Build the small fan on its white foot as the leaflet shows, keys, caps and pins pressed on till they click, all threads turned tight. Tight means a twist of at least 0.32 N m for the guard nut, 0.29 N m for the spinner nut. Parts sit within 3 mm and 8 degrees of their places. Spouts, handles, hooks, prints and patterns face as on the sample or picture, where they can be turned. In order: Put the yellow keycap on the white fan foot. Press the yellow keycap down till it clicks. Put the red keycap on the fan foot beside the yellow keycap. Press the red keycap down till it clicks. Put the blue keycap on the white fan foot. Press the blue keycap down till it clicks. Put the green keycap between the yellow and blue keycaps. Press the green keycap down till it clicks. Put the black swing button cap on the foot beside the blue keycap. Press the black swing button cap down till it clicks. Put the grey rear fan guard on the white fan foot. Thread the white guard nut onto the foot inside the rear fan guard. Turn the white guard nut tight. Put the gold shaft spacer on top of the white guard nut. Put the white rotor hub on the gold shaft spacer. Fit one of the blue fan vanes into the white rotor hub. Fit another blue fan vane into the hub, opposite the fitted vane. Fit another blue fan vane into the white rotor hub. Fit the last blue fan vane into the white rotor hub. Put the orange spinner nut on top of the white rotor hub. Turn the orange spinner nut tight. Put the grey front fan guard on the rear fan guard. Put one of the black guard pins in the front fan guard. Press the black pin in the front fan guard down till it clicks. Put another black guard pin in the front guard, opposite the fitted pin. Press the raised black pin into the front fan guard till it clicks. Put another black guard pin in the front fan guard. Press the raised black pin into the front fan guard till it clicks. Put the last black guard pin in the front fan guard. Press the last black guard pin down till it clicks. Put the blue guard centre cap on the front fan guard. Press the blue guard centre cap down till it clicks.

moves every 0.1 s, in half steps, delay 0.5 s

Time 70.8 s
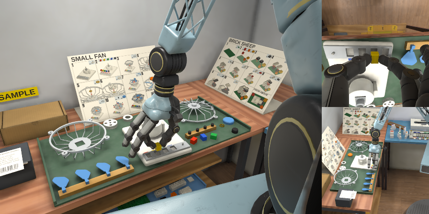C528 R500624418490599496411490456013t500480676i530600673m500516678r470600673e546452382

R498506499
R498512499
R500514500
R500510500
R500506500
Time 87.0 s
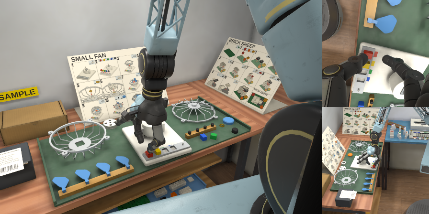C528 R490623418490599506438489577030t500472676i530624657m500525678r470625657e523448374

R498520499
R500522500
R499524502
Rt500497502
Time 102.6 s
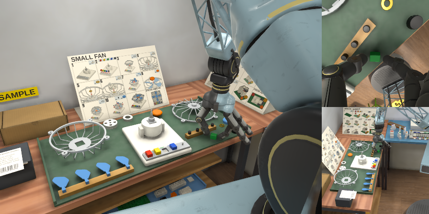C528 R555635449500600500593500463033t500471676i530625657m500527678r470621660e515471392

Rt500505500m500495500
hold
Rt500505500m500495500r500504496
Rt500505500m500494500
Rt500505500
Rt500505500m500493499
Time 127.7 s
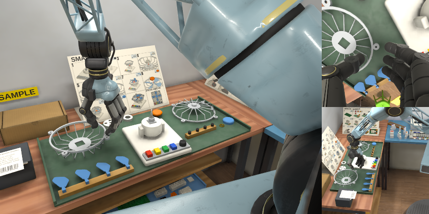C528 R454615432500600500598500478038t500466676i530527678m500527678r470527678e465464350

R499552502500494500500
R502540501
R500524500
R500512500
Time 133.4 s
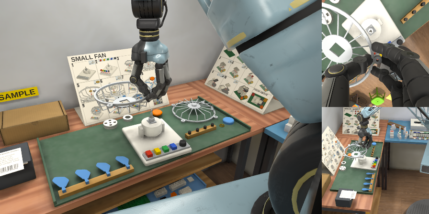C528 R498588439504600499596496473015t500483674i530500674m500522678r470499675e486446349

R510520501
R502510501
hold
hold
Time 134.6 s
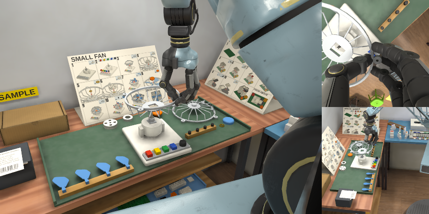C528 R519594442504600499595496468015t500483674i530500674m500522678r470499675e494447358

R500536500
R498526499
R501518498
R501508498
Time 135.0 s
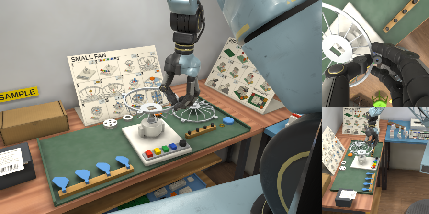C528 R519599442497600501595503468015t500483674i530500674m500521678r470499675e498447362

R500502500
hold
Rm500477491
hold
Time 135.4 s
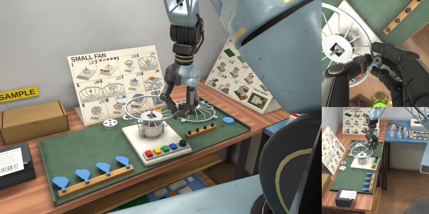C528 R519607442497600501595503468015t500483674i530500674m500522678r470499675e498451367

R500500500
R502504501
R502510501
R500512500
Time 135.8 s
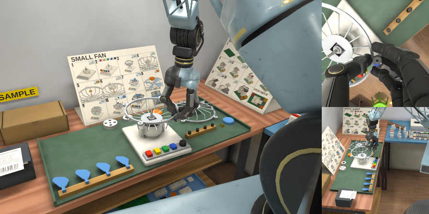C528 R519608442497600501595504468015t500483674i530500674m500521678r470499675e498452367

R500508500
R500504500
hold
hold
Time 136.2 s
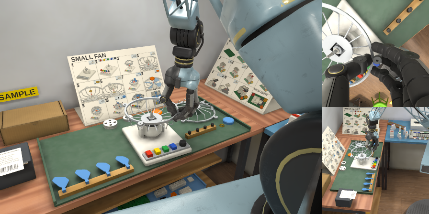C528 R519609442497600501595504468015t500483674i530500674m500521678r470499675e498452368

hold
Rt500511496i500497499m500488496r500496498
Rt500501500i500499500m500499500r500499500
Rt500499500i500501500m500501500r500501500
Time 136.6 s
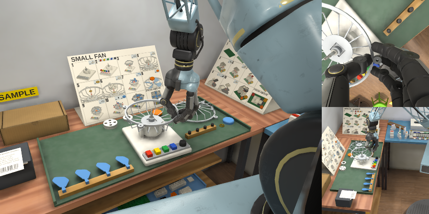C528 R519611442497600501595504468015t500483674i530500674m500521678r470499675e498453369

hold
Rt500500499i500501500m500501500r500501500
Rt500500499i500502500r500501500
Rt500496499i500506500m500505500r500505500
Rt500489500i500516502m500509500r500515501
Rt500487501i500520503m500511500r500519502
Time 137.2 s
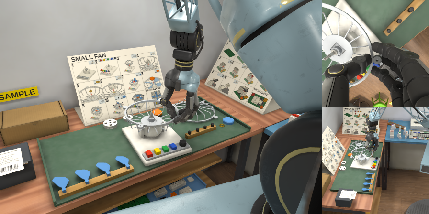C528 R519611442496600501595504468019t500481675i530501675m500523678r470500676e498453369

Rt500491501i500519503m500506500r500520502
Rt500497501i500512502m500501500r500514502
Ri500507501m500498500r500509501
Rt500502500m500497500
R500498500t500502500m500497500
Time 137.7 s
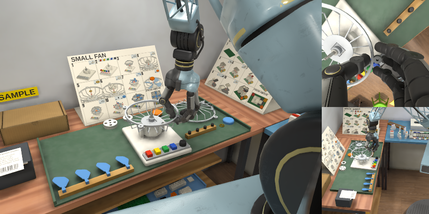C528 R519611442496600502595504468031t500475675i530510676m500529678r470509676e498453369

Rm500497500
R500498500m500497500
R500498500m500497500
hold
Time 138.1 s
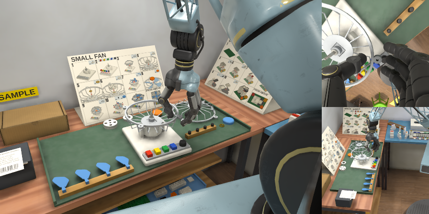C528 R519611442496600502595504468040t500469676i530526678m500532678r470526678e498453369

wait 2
R501488498
R500474500t500498500i500502500m500502500r500502500
R494456505500498500500t500495500i500506500m500505500r500505500
R483450514501494498500t500491500i500509500m500509500r500509500
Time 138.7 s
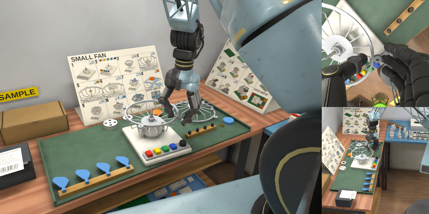C528 R519610442496600502595504468033t500471676i530527678m500527678r470527678e498453369

R458462533501484498500i500508500
R436478553499476498500e469522505
R421492566498472499500e463536518
R417498567500470500500e466540523
R419498567501468498500e473540525
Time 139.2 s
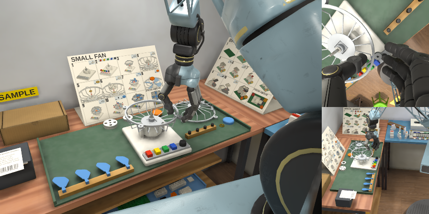C528 R519606442496600502595504469036t500469676i530529678m500529678r470529678e499450366

R419500567501468498500e477544528
R419500567500470500500e479546529
R419500565500470500500
R419502567502470501500
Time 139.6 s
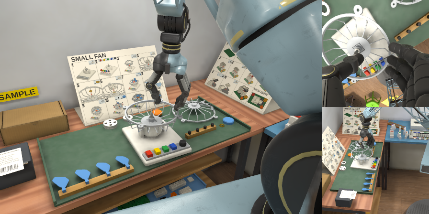C528 R507600452497600500598503483051t500462676i530536678m500536678r470536678e493453366

R419508567502470501500
R424522563502470501500
R433542555502472499500
R455564537502480501500
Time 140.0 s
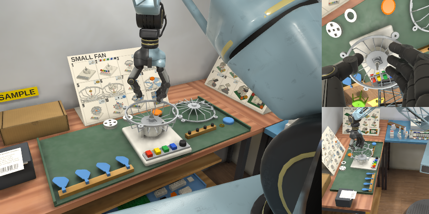C528 R490600466498600499600502505051t500462676i530536678m500536678r470536678e487463371

R478578516502490501500
R499572504502496501500
R500558500
R500540500
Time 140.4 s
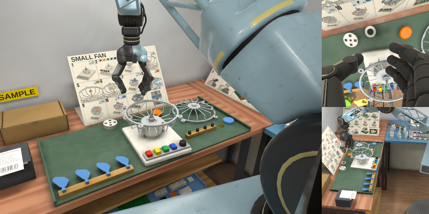C528 R474602479499600499596501527051t500462676i530536678m500536678r470536678e484475379

R500524500
R502510499
hold
hold
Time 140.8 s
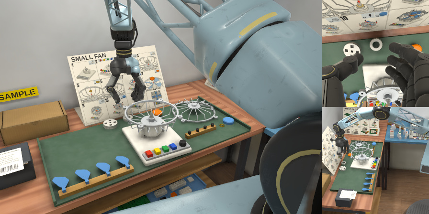C528 R468616484500600499593500537051t500462676i530536678m500536678r470536678e481487385

hold
R501510502
R501522504
R501538504
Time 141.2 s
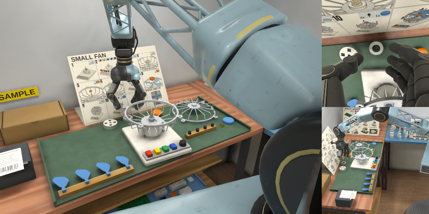C528 R468622484500600500593500537051t500462676i530536678m500536678r470536678e481490387

R501546502
R502548501
R500544500
R500528500
R500516500
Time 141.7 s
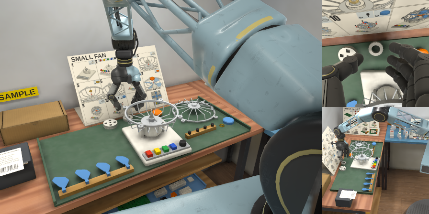C528 R468624484500600500593500537051t500462676i530536678m500536678r470536678e481492388

R500506500
R500502500
hold
Rt500503500i500496500m500496500r500496500
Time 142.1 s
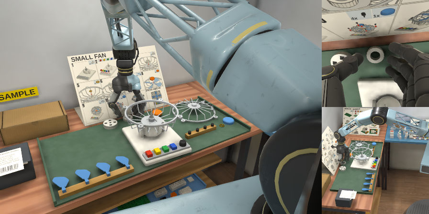C528 R468634485500600500593500537051t500462676i530536678m500536678r470536678e480498390

Rt500505500i500495500m500495500r500494500
Ri500495500m500495500
Rt500505500i500495500m500495500r500494500
Rt500505500i500495500m500495500r500494500
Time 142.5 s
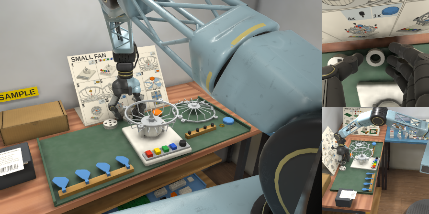C528 R468636485500600500593500537051t500462676i530536678m500536678r470536678e480499391

Ri500495500m500495500r500494500
Rt500504500i500495500m500495500r500494500
Rt500499500i500495500m500500499r500494500
Ri500495500m500501500r500494500
Ri500495500r500494500
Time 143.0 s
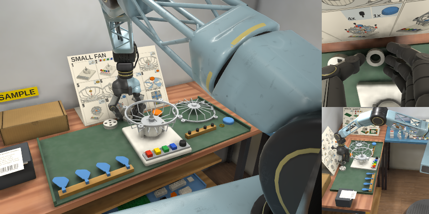C528 R468636485500600500593500537041t500466676i530531678m500531678r470530678e480499391

Ri500495500r500494500
Ri500495500r500494500
Ri500495500r500494500
Ri500495500r500494500
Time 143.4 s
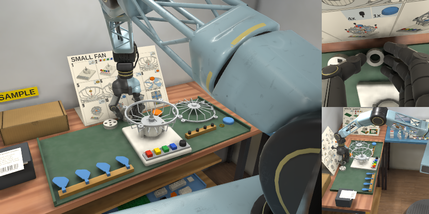C528 R468636485500600500593500537037t500469676i530525678m500529678r470523678e480499391

Ri500494500r500494500
Ri500494500r500494500
Ri500494500
Ri500494500
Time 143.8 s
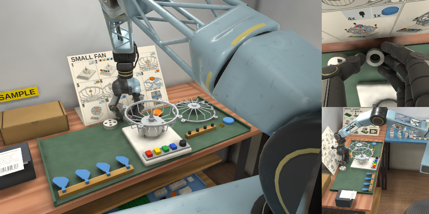C528 R468636485500600500593500537039t500468676i530519678m500530678r470516678e480499391

Rt500502499i500499499m500498499r500498499
Rt500506499i500498499m500496499r500497499
Rt500503500i500498500m500496500r500499500
Rt500501500i500499500m500499500r500499500
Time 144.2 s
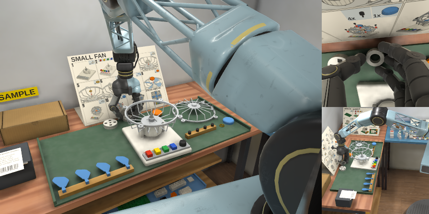C528 R468636485500600500593500537039t500468676i530513678m500530678r470509679e480499391

Rt500503499i500498499m500497499r500498499
Rt500508498i500497498m500495498r500496498
Ri500497498
Rt500508498i500497499m500493499r500496499
hold
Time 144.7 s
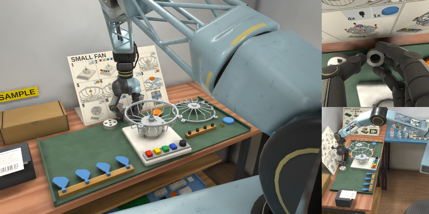C528 R468636485500600500593500537036t500470675i530508678m500529678r470505678e480499391

Ri500498500m500491498
Rt500507498i500498500
R500494500
R500482500500498500500m500491498r500499499
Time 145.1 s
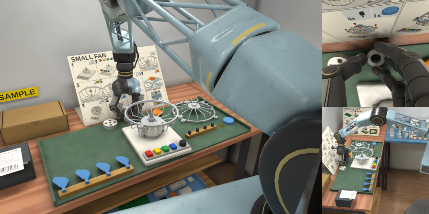C528 R468636485500600500593500537035t500471675i530505676m500530678r470502677e480499391

R501468498500488500500
R503458497500474500500
R503452497500458500500r500499500
R503448497500442500500e519460493
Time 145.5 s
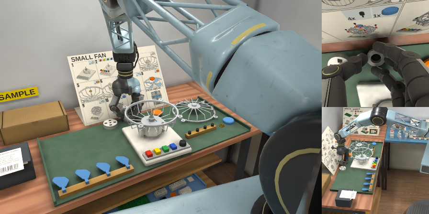C528 R468636485500600500593500537035t500472675i530503676m500530678r470501676e480499391

R504448493500432500500
R507448492500430500500
R510448488500430500500
R512450487498428499500
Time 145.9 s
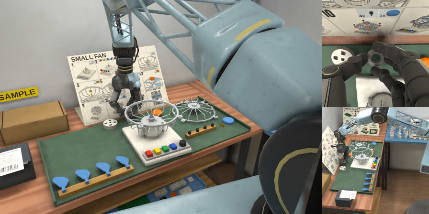C528 R468629485500600500588500548035t500472675i530502676m500530678r470500676e482495390

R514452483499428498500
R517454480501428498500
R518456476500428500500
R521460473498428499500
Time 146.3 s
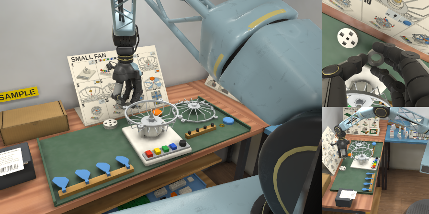C528 R469618483500600500556500583035t500472675i530502676m500530678r470499676e487485388

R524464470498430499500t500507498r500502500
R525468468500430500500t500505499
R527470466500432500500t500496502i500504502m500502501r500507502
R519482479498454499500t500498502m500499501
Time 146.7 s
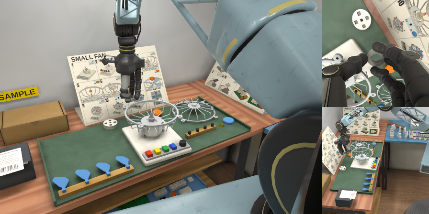C528 R472609479500600500507500600035t500472675i530502676m500530678r470499676e494475386

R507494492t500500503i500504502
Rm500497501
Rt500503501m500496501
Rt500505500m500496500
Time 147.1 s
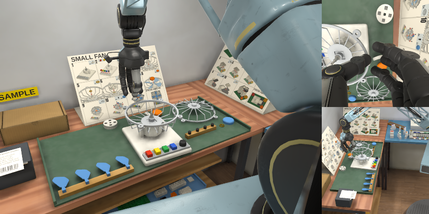C528 R477601473500600500457500590018t500480673i530502676m500521677r470501676e503465383

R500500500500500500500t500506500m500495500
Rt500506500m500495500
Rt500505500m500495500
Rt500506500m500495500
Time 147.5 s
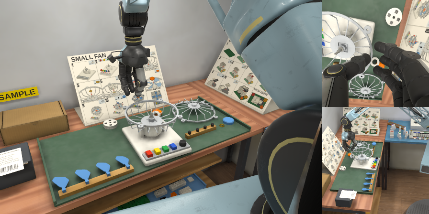C528 R478600471500600499445501583018t500479676i530506678m500520678r470506678e507462382

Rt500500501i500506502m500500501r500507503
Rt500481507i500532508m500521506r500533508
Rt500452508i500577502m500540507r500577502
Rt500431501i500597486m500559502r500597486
